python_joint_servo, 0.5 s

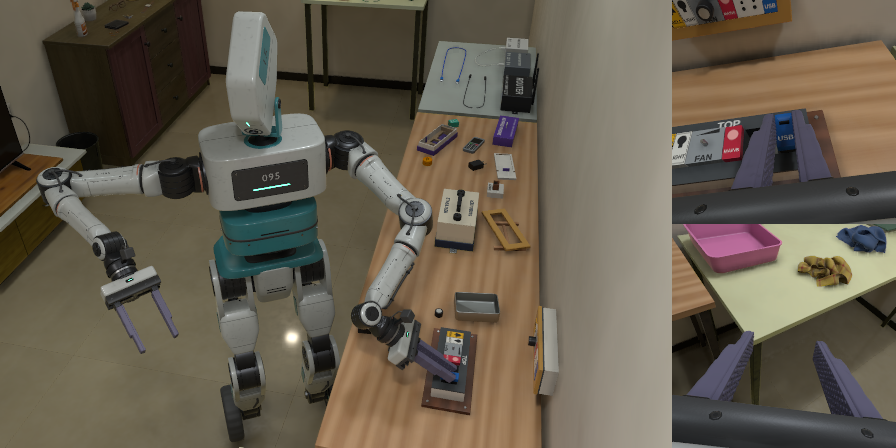R joints 86 103 -92 131 -108 29 17, 475 -348 236, 79 29 -54, 35 -94 0, 70. L joints 78 22 -104 70 -145 93 119, 639 321 77, 41 71 -57, 87 -50 0, 20. Torso joints 376. Base. Camera 1629 -242 1339, -78 22 -59, 28 96 -2
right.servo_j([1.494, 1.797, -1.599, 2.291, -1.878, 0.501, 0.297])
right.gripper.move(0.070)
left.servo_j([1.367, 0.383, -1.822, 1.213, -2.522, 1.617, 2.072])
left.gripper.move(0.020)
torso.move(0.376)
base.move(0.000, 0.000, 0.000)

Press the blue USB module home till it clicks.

left.servo_j([1.393, 0.400, -1.811, 1.252, -2.508, 1.645, 2.059])
left.gripper.move(0.032)
